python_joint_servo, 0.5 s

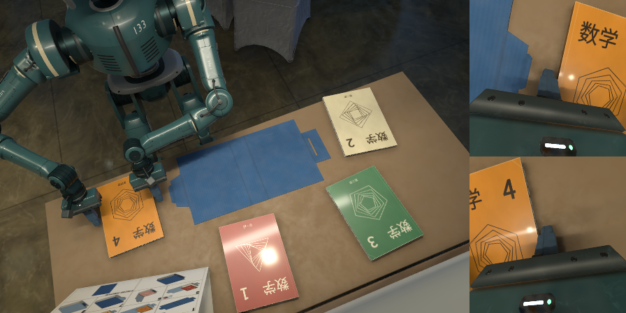R joints 47 66 -72 112 -134 60 53, 464 -309 815, 43 0 -90, 1 -100 0, 0. L joints 59 0 -87 84 -147 88 85, 459 -85 815, 44 1 -90, 2 -100 -1, 0. Torso joints 396. Base. Camera 958 117 1878, -46 8 -89, 34 94 -9
right.servo_j([0.827, 1.154, -1.252, 1.952, -2.342, 1.044, 0.919])
right.gripper.move(0.000)
left.servo_j([1.037, -0.005, -1.521, 1.464, -2.563, 1.528, 1.487])
left.gripper.move(0.000)
torso.move(0.396)
base.move(0.000, 0.000, 0.000)

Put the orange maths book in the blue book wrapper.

right.servo_j([0.830, 1.123, -1.249, 1.974, -2.368, 1.087, 0.956])
left.servo_j([1.043, -0.053, -1.517, 1.416, -2.553, 1.532, 1.483])
torso.move(0.395)
